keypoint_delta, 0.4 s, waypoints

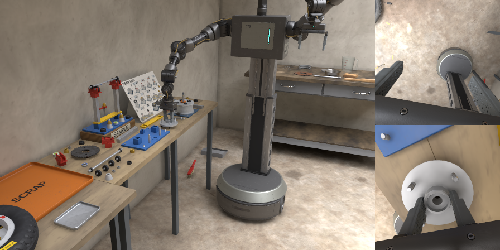R -124 738 2067, 1 100 0, -83 0 55, 41. L 655 245 1818, 0 100 0, -90 0 43, 110. Base. Camera 785, 0 35 94, 100 0 0

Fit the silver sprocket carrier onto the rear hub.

R502416517491499506507499493 L500500500 B500500500
